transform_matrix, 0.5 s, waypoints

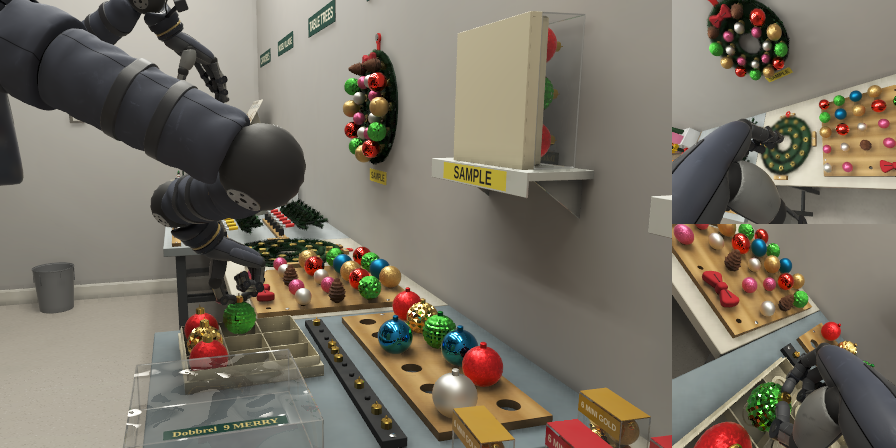R 434 -145 61, 6 -1 -100, 100 -7 6, 3, tips 17 34 106, 18 58 108, 6 44 68, -10 41 61, -21 40 55. L 559 170 427, 0 0 -100, -100 0 0, 96, tips 15 12 123, 21 -106 124, 4 -106 125, -13 -107 122, -28 -104 102. Base. Camera -111 -965 377, 68 72 -18, 73 -69 0
right matrix: 0.074 0.996 0.057 0.434 0.997 -0.073 -0.012 -0.145 -0.007 0.058 -0.998 0.061; gripper: 0.003; thumb: 0.017 0.034 0.106; index: 0.018 0.058 0.108; middle: 0.006 0.044 0.068; ring: -0.010 0.041 0.061; little: -0.021 0.040 0.055
left matrix: 0.000 -1.000 -0.003 0.559 -1.000 0.000 0.000 0.170 0.000 0.003 -1.000 0.427; gripper: 0.096; thumb: 0.015 0.012 0.123; index: 0.021 -0.106 0.124; middle: 0.004 -0.106 0.125; ring: -0.013 -0.107 0.122; little: -0.028 -0.104 0.102
base: 0.000 0.000 0.000

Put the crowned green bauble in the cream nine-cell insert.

right matrix: 0.078 0.995 0.065 0.435 0.997 -0.078 -0.012 -0.145 -0.007 0.066 -0.998 0.049; gripper: 0.000; thumb: 0.017 0.035 0.105; index: 0.018 0.055 0.107; little: -0.020 0.040 0.056
left matrix: 0.000 -1.000 -0.002 0.559 -1.000 0.000 0.000 0.170 0.000 0.002 -1.000 0.427
